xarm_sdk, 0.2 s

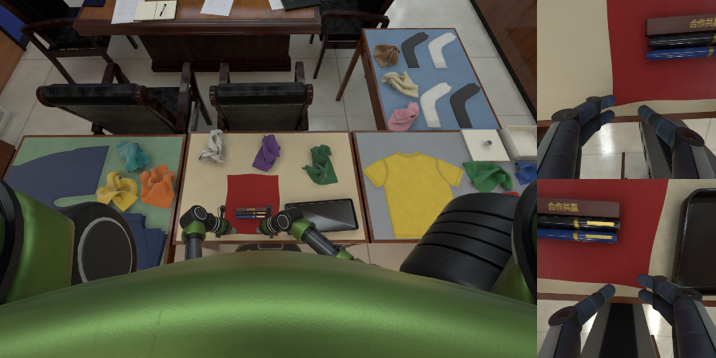R 226 -6 829, 3 -1 -100, 16 -99 1, 30, tips 0 -24 145, 12 23 146, -12 23 146. L 223 190 829, 0 0 -100, -15 -99 0, 30, tips 0 24 145, 12 -23 147, -12 -23 147. Base. Head 0 69. Camera 87 0 1808, 36 0 -93, 0 -100 0
right.set_servo_cartesian([226.5, -6.2, 829.2, 179.4, -1.4, 8.9])
right.set_gripper_position(202)
right.move_thumb(0.0, -24.0, 145.3)
right.move_index(11.5, 23.1, 146.4)
right.move_middle(-11.5, 23.0, 146.3)
left.set_servo_cartesian([222.6, 190.2, 828.9, -179.8, -0.1, -8.5])
left.set_gripper_position(202)
left.move_thumb(0.0, 24.1, 145.4)
left.move_index(11.5, -23.1, 146.8)
left.move_middle(-11.5, -23.0, 146.8)
base.move(0.0, 0.0, 0.0)
head.move(0.0, 68.7)

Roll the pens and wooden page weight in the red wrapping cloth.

right.set_servo_cartesian([221.5, -11.2, 825.5, 180.0, -0.1, 0.7])
right.set_gripper_position(203)
right.move_thumb(0.0, -24.1, 145.2)
right.move_index(11.5, 23.3, 146.3)
right.move_middle(-11.5, 23.1, 146.2)
left.set_servo_cartesian([220.4, 182.1, 824.3, -179.8, -0.1, -0.2])
left.set_gripper_position(203)
left.move_thumb(0.0, 23.8, 145.8)
left.move_index(11.5, -23.5, 147.2)
left.move_middle(-11.5, -23.4, 147.1)
